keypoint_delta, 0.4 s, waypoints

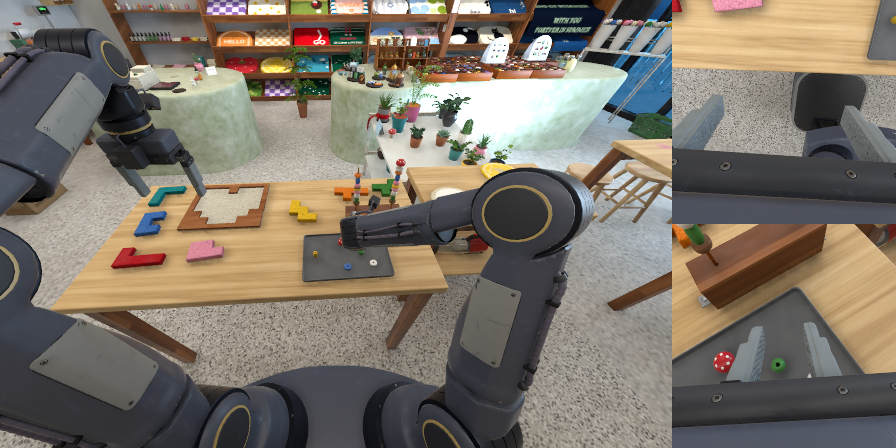R 110 543 483, 29 71 65, 91 0 -41, 36. L -345 293 377, 0 100 0, 100 0 1, 110. Camera 670, 0 73 69, 100 0 0

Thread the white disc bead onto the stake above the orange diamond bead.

R522568453499501500499501500 L500500500500500501500500501
